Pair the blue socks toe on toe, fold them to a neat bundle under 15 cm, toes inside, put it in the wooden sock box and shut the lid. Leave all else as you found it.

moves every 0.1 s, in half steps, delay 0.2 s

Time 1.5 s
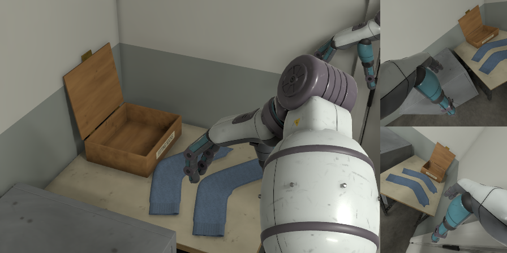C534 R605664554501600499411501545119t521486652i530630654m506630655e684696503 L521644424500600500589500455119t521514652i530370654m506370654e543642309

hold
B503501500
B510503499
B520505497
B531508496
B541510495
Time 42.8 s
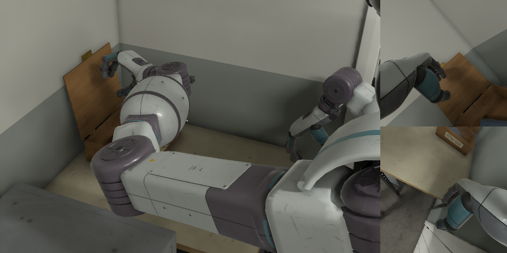C534 R591728549527595485416531545059t521518653i530598654m506598655e681701479 L447680579440572535551568448043t521474653i530411655m506410655e476648431

L447476505525478524500e535500537
L446480507524480522500e543502543
L449484506521484518500e545498542
L461490504516488516500e542498537
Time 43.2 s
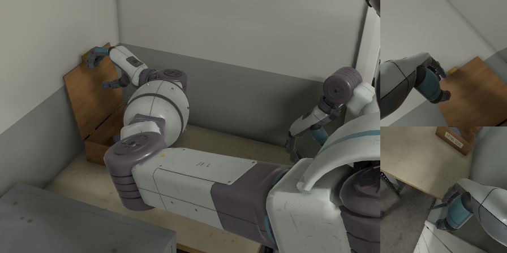C534 R591728549527595486416531545059t521518653i530598654m506598655e681701479 L436674580425555537546583469044t522474653i530410655m506409655e481649437

L480496502509492510500e527498525
L494502500
hold
hold
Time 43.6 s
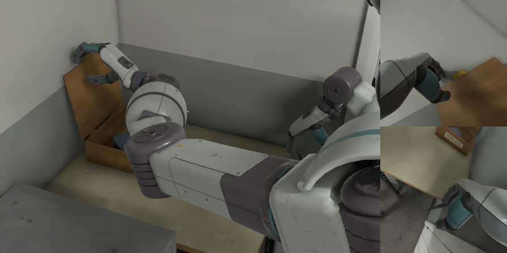C534 R591728549527595485416531545059t521518653i530598654m506598655e681701479 L428671581417543535539590483044t522474653i530409655m506409655e489648444

L490514501
L484524503
L487528504
L496522501
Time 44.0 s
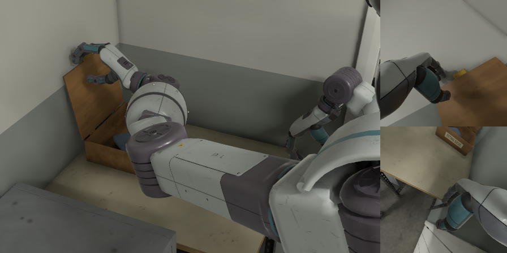C534 R591728549527595486416531545059t521518653i530598654m506598655e681701479 L427671581416542535539591484044t522474653i530409655m506409655e490648444

L499520498
L505516496
L513510494i500502500
L520506491m500503499
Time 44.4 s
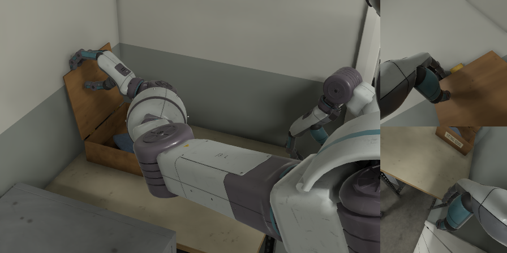C534 R591728549527595485416531545059t521518653i530598654m506598655e681701479 L425676581416542535539591484046t522474653i530408655m506408655e492650446

L528502489m500504499
L535500484m500506499
L541502483m500507499
L542504482m500508498e486510482
